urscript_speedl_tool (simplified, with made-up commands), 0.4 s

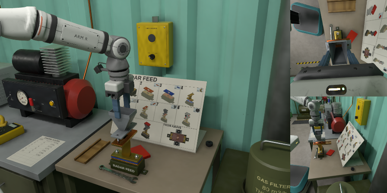R -98 368 781, 0 100 1, 45 -1 89, 53. Camera 612, -2 38 93, 100 5 0

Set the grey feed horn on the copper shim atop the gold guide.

speedl(in_tool([0.000, 0.000, 0.048, 0.00, 0.00, 0.00]), a=5)
rq_move(160)
